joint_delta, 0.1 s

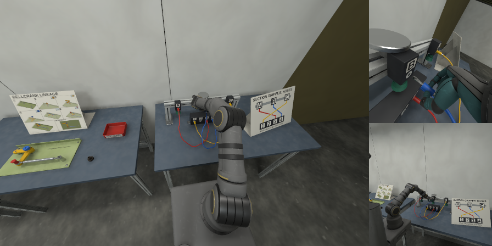R joints 15 52 22 75 108 -54 -45, 642 -110 161, 37 2 -93, 6 -100 0, 5, tips 16 25 91, 15 46 92, 5 38 53. Torso joints 593. Base. Head -9 49. Camera 17 147 783, 65 -10 -75, -15 -99 0

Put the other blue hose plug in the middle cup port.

R501497497509488519516495t500503498i501493496m500500500 B500500500
